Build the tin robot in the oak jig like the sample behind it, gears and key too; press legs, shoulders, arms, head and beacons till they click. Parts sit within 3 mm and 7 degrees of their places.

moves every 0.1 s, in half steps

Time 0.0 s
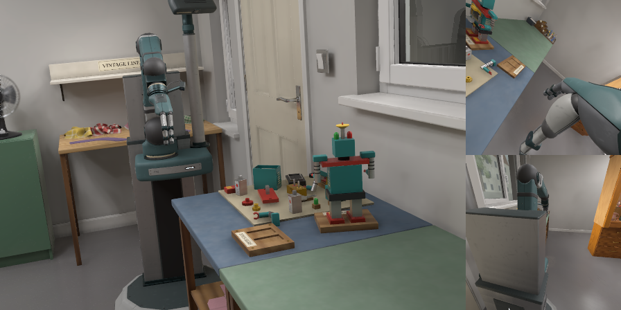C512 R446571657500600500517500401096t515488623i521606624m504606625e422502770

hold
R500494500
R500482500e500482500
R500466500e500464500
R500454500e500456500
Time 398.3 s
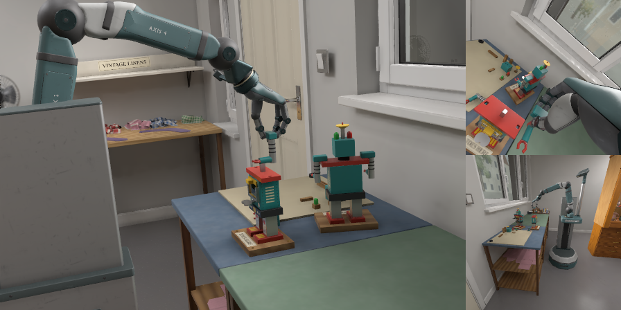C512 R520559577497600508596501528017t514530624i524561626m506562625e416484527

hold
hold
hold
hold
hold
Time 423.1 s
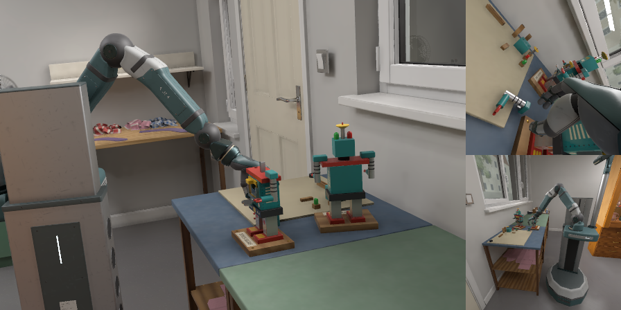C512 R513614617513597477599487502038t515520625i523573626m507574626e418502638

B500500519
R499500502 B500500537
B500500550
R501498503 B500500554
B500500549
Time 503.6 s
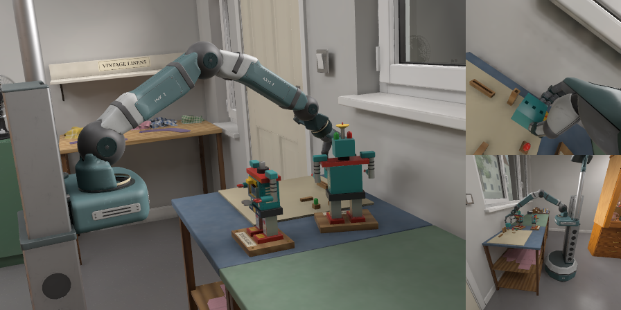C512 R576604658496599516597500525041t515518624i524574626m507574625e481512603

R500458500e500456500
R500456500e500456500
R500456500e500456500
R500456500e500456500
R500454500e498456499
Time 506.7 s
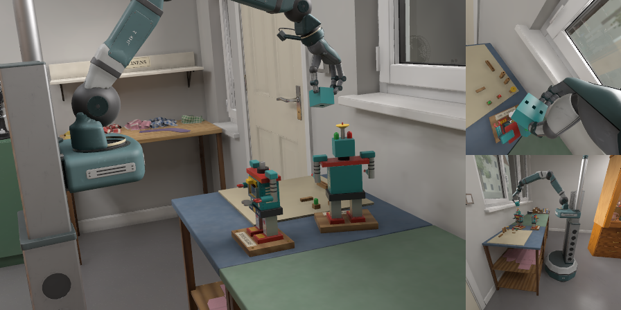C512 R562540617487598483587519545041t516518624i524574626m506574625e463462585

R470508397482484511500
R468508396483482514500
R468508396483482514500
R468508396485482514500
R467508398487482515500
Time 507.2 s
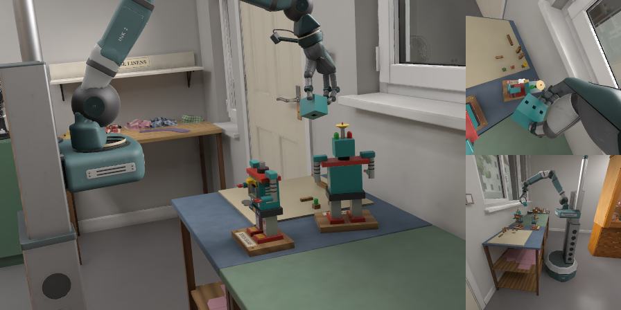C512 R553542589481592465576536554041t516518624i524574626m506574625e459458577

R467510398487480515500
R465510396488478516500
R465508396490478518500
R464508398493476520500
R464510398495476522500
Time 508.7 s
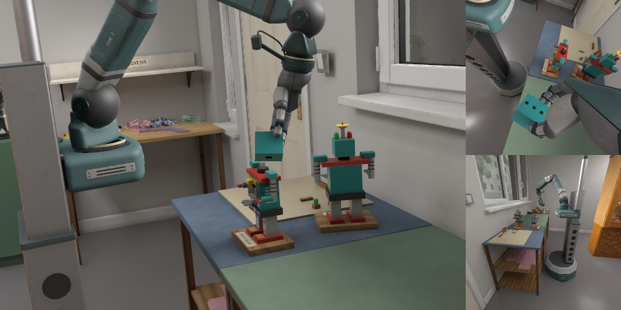C512 R518549507473582450498552586041t515518624i524574626m506574626e461464547

R445510411525478511500
R442510414526478509500
R442508414527480505500
R440508414529482504500
R440510414530482502500
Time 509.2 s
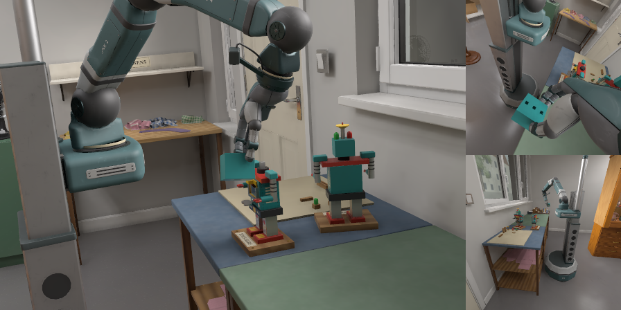C512 R501552482476591467477528593041t515518624i524574626m506574626e460471530

R441510415531482498500
R444508418531484495500
R446508425529486494500t502516497i499492498m500492498
R459508441524490494500
R474506459515492495500
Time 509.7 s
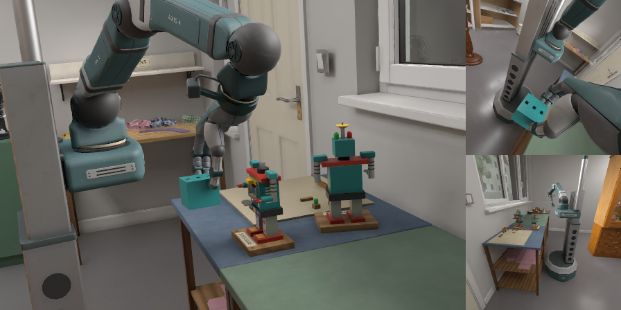C512 R485555461484598491464503593041t515518624i523574625m507574626e457485512

R490502484507496498500
R500500497
R503500503
hold
hold
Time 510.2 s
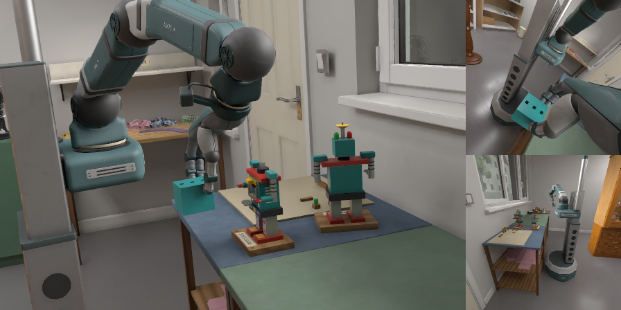C512 R484555459485599494463500593041t515518624i523574625m507574626e457488510

hold
B496500500
B483500500
B469500500
B463500500
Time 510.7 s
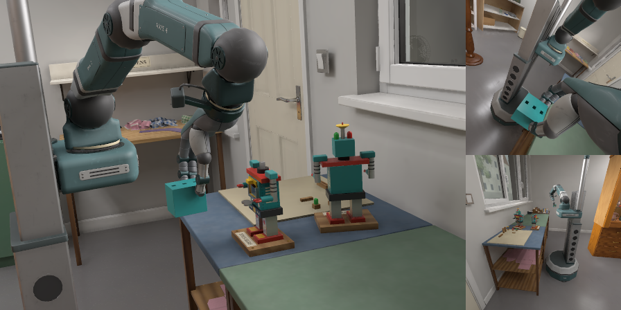C512 R479555457485599494463500593041t515518624i523574625m507574626e451488507

B468500500
R504500501500500500500 B482500500
B495500503
B501500508
B501500516
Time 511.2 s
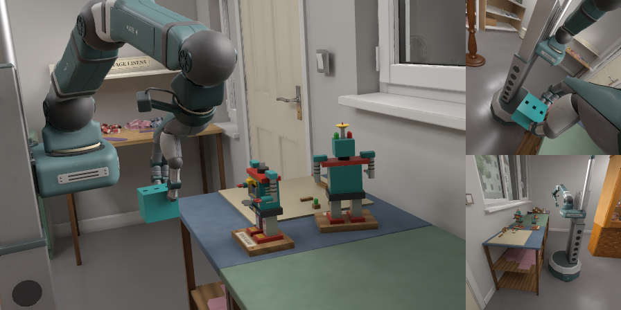C512 R471555454485599494462500592041t516518624i523574625m507574626e443488504

B500500523
R500500503 B500500530
B500500537
B500500544
B500500550
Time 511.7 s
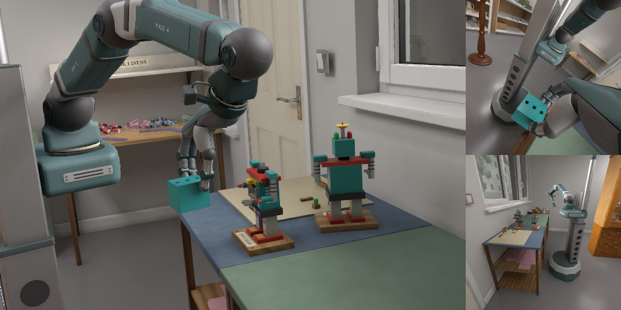C512 R483555465486599492451500587041t516518624i523574625m507574626e449488512

B500500555
R501498502 B500500560
B500500565
B500500569
B500500573
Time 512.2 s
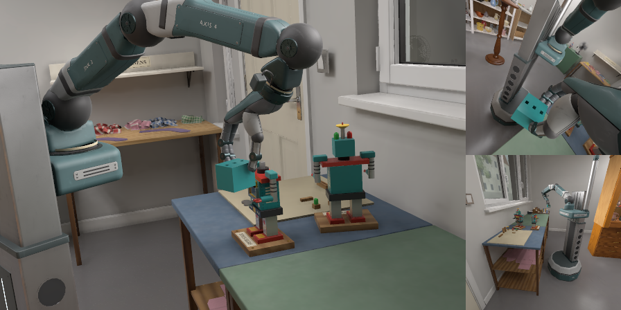C512 R502555490488599489432500573041t516518624i523574625m507574626e459488527

R501500502 B500500577
B500500579
B500500581
B500500583
B500500584
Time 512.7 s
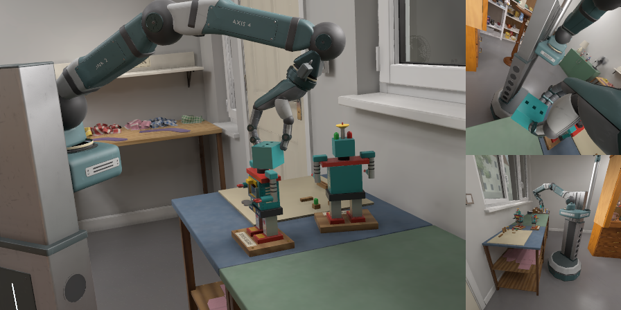C512 R518555527492599486413500549041t516518624i523574625m507574626e465488550

B500500584
B500500583
B500500582
B500500581
B500500578
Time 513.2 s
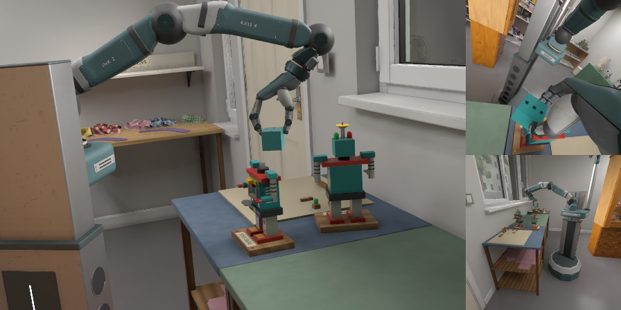C512 R521555570497599484402500520041t516518624i523574625m507574626e464488575

B500500575
B500500572
B500500567
B500500562
B500500557
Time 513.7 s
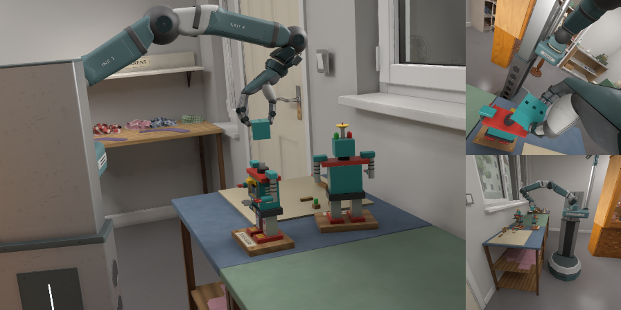C512 R514555604501599483400500494041t516518624i523574625m507574626e457488594

R501500498 B500500552
B500500546
B500500540
B500500533
R499498497 B500500526
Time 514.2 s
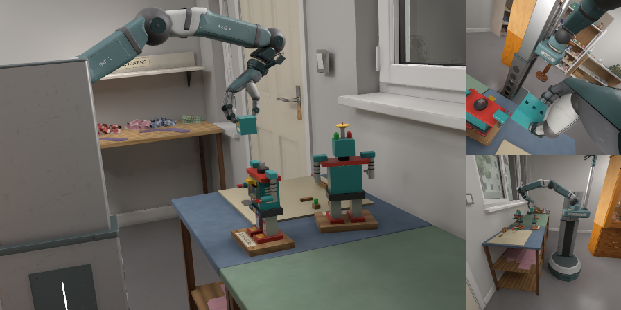C512 R504555625504599484403500477041t516518624i523574625m507574626e450488605

B500500519
R501500498 B500500512
R501500498 B499500505
R501500498 B491500500
B477500499
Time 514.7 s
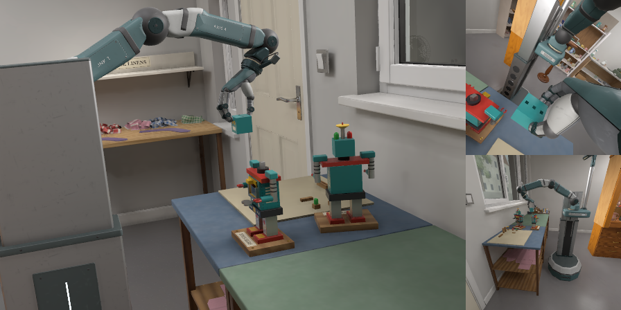C512 R502555628505599484404500473041t516518624i523574625m507574626e449488606

B462500499
B451500499
B446500499
B448500499
B456500499
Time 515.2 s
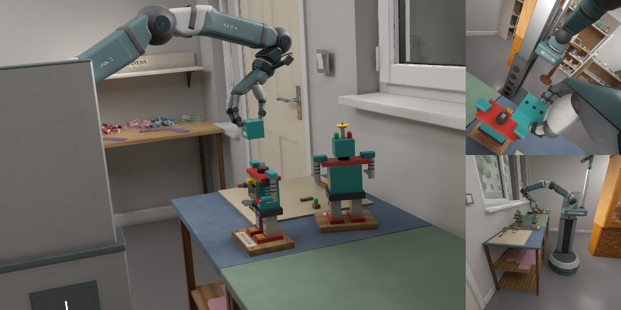C512 R510555603504599484404500473041t516518624i523574625m507574626e456488582

B469500499
B486500500
hold
hold
hold
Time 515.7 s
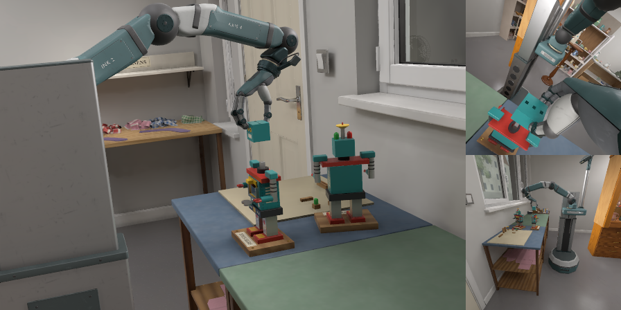C512 R512555596504599484404500474041t516518624i523574625m507574626e458488574

hold
hold
hold
R503522499
R505544496
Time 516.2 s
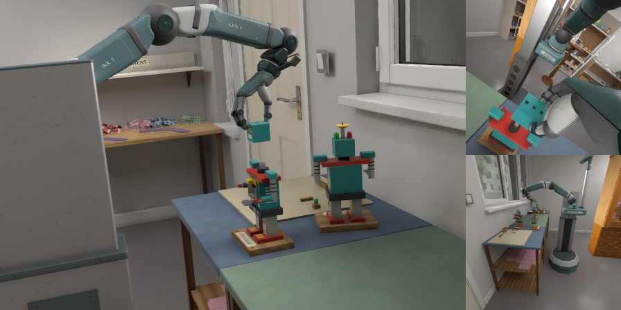C512 R512557595504599484404500474041t516518624i523574625m507574626e459489574

R508546496502500501500
R505536496
R501520498
Rt502516497
hold
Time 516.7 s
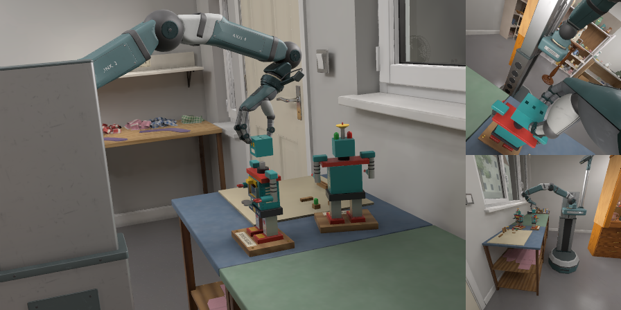C512 R513565594504599485404500474041t516518624i523574625m507574626e461492574

hold
R499514502
R499526502
R501524503499500497500
R500514500
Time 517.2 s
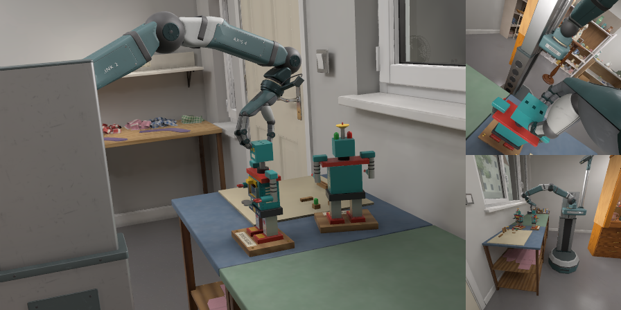C512 R513569595505599485404500474041t516518624i523574625m507574626e461493575

R498508499500500500500
R501508498
hold
R500500500
hold
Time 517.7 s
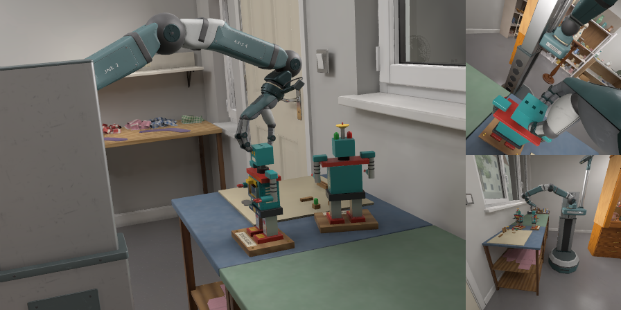C512 R513571595504599485404500474041t516518624i523574625m507574626e461494575

hold
R500502500
R500504500
hold
R500502500
hold
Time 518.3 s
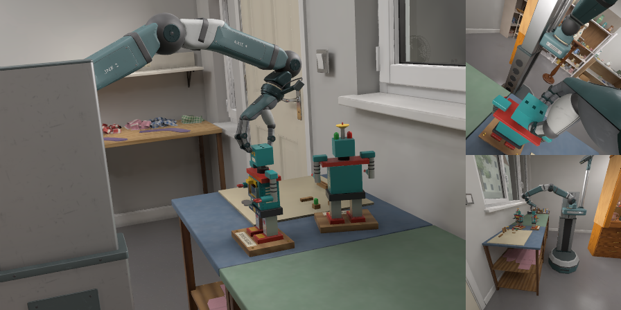C512 R513571595504599485404500474041t516518624i523574625m507574625e461494575

hold
Rt500512498i500494499m499495499
Rt500504500i500498500m500498500
Rt500499500i500501500m500501500
Rt500497500i500503500m500503500
Rt500495500i500505500m500505500
Rt500495500i500506500m500506500
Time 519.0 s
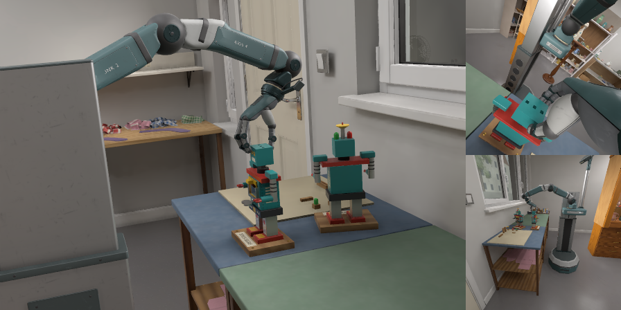C512 R513571595504599485404500474049t516514625i524578625m506578626e461494575

Rt499497500i500504500
Rt499500500m500502500
R499496502
R499480502
R500462500
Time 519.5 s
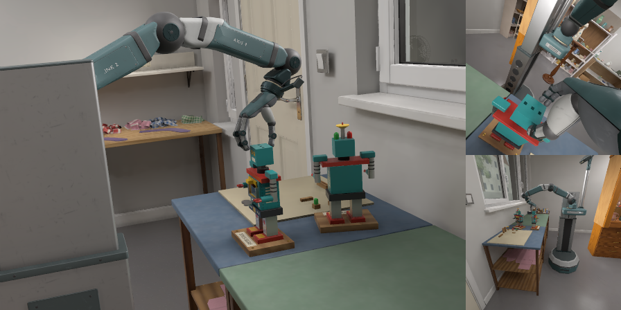C512 R513568595505599485404500474053t515513625i524581625m506581626e461493575

R501460498
R498466499
R500480500
hold
hold
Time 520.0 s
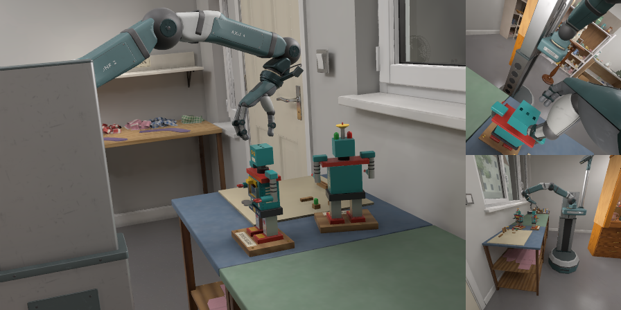C512 R513562595505599485404500474053t515513625i524581625m506581626e460491574

hold
hold
R497500501496508492500t500506500i500495500m500494500
R496500499494518484500
R496500499493524478500i500495500m500494500
R496498499491526477500t500504499m500497499
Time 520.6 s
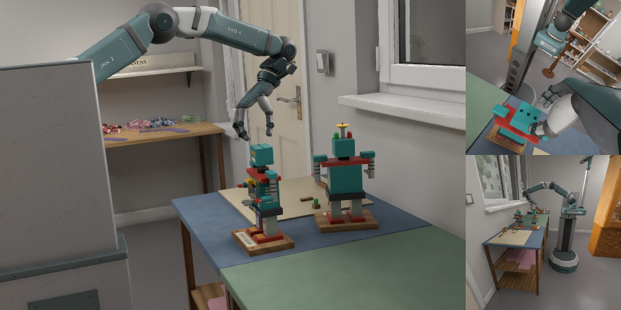C512 R513563594513597480402510484043t515518625i524576625m506576626e457487573

R496498499491528477500t501517497i499492499m500491498
R497500498494528477500t500506499i500497500m500496499
R495500497494530477500t500497500i501500500m500502500
R495500497495530479500i501503501m500505501
R497500498496530478500t500493501
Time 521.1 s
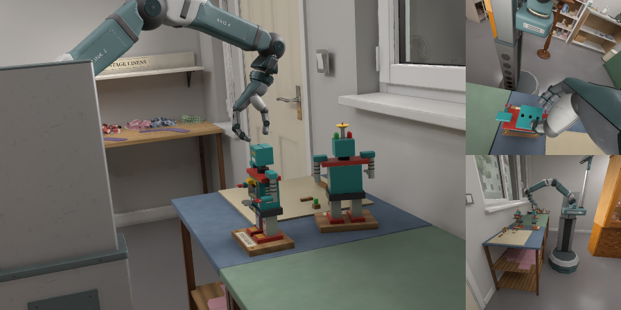C512 R512562594526591468405530510036t515522624i524573625m506573625e452478571

R498500499497530479500i500501500
R497500498497530479500
R497500498499532480500
R498500499499532480500
R498500499501532481500
